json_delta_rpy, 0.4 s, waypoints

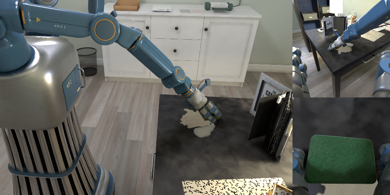R 733 9 786, 70 14 -70, 28 -96 9, 113, tips 0 -69 116, 16 67 117, -15 67 117. L 374 215 1011, 81 -57 -13, -57 -82 8, 115, tips 0 72 116, 15 -71 117, -15 -71 117. Camera 545 -844 1357, -7 85 -53, 100 8 0

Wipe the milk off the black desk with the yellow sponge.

{"right": {"position": {"x": -4.1, "y": -1.7, "z": 6.9}, "rotation": {"roll": 1.1, "pitch": 0.1, "yaw": -0.5}, "grip": 0.97, "thumb": {"thumb_x": 0.0, "thumb_y": 0.5, "thumb_z": 0.0}, "index": {"index_x": 0.0, "index_y": -0.9, "index_z": 0.0}, "middle": {"middle_x": 0.0, "middle_y": -0.1, "middle_z": -0.4}}, "left": {"position": {"x": -0.2, "y": 0.0, "z": 0.0}}}
